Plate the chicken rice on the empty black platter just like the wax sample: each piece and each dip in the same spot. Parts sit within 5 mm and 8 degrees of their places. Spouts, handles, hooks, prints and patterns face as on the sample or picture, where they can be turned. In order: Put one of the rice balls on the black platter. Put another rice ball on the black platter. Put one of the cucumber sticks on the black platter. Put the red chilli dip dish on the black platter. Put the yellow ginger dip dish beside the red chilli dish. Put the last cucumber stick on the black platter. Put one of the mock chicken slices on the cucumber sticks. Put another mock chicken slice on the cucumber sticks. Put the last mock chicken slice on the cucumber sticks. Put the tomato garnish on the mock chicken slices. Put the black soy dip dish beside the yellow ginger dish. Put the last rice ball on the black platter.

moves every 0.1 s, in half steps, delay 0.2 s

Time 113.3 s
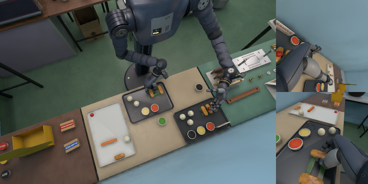C572 R523749329518587453407500464012t515528625i515565625m506545565r490541558l478541552e469726396 L608705303409491460465464586096t515512623i521394624m504394625r487393622l472396602e632707424

R500508500
hold
hold
hold
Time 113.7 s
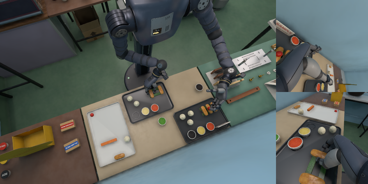C572 R523751328518587453407500464011t516529624i515565625m506545565r490542557l478541552e469726396 L608705303409491460465464586096t515512623i521394624m504394625r487393622l472396602e632707424

R500500500t500503499i500497499
Rt499500500i500499500
Rt500499500i500502500
R500498500t500497500i500503500
R500492500t500496500i500504500
R499484498t500492500i500508500m500499502r500500502l500500502
R494472487t499485500i500515500m500499505l500500503
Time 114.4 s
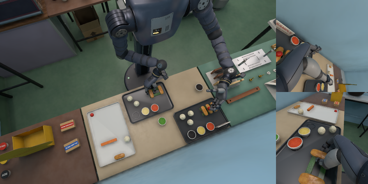C572 R523751329518587453407500464015t516527625i515568625m506545565r490542557l478541552e469726396 L608705303409491460465464586096t515512623i521394624m504394625r487393622l472396602e632707424

R484462470t499479500i500521500m500499507r500498506l500499503e501502474
R468460444500502500500t499480500i500519500m500500506l501498504e491504459
R457466421i500512500m500500504r500500503e488502449
R450476411r500500502l501499504e484500447
